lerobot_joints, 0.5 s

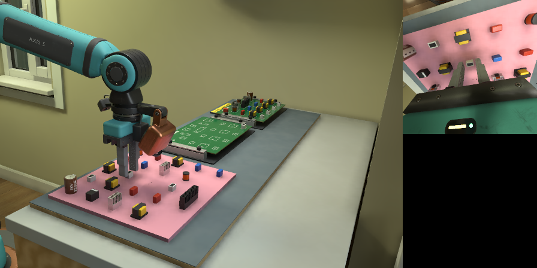R joints -2 -6 110 0 76 11, 584 17 43, 0 0 -100, 15 99 0, 27. Camera 975 -674 409, -29 90 -33, 95 32 5
{"j1.pos": -1.9, "j2.pos": -6.5, "j3.pos": 110.4, "j4.pos": 0.0, "j5.pos": 75.8, "j6.pos": 10.5, "grip.pos": 24}

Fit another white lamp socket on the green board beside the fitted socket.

{"j1.pos": -1.9, "j2.pos": -6.4, "j3.pos": 111.0, "j4.pos": 0.0, "j5.pos": 75.0, "j6.pos": 10.5, "grip.pos": 24}
